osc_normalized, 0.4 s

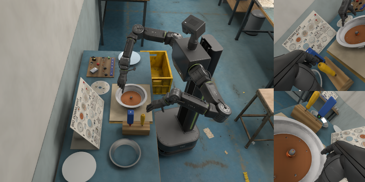R 542 -16 114, 2 2 -100, 42 91 2, 61, tips 12 -11 103, 13 89 104, 5 36 62, -9 33 56, -18 33 50. L 419 333 238, 0 0 -100, -91 42 0, 81, tips 13 10 103, 18 -89 104, 3 -90 105, -11 -90 102, -24 -88 86. Base. Camera 847 1166 1410, -22 -64 -74, -96 28 5

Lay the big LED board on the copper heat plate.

[0.201, -0.208, -0.043, 0.003, 0.008, -0.469, -0.50, 0.000, 0.000, 0.000, 0.000, 0.000, 0.000, 0.000, 0.000, 0.000, 0.000, 0.000, 0.000, 0.000, 0.000, 0.000, 0.000, 0.000, 0.000, 0.000, 0.000, 0.000, -1.00, 0.000, 0.000, 0.000, 0.000, 0.000, 0.000, 0.000, 0.000, 0.000, 0.000, 0.000, 0.000, 0.000, 0.000, 0.000, 0.000, 0.000, 0.000]
